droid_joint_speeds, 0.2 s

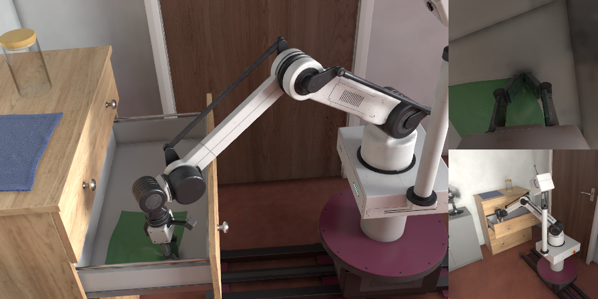R joints -24 56 121 4 97 33, 744 344 575, -14 2 -99, 15 99 0, 7. Torso joints 8. Base. Camera 563 1303 1687, 1 -79 -61, -100 4 -7

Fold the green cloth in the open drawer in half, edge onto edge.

[0.01, -0.03, 0.03, 0.00, -0.03, -0.01, 0.95, 0.000, 0.000, 0.000, 0.00]
